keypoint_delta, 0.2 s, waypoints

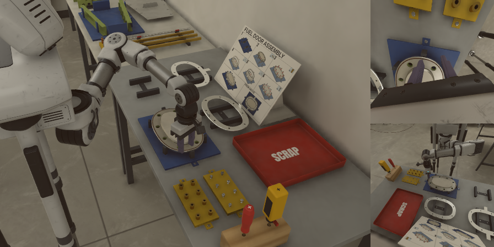R 10 860 961, 0 100 1, -68 1 -73, 43. Base. Camera 1788, 1 62 79, 100 -1 0

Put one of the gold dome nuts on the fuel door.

R508500461485500492516500504 B500500500
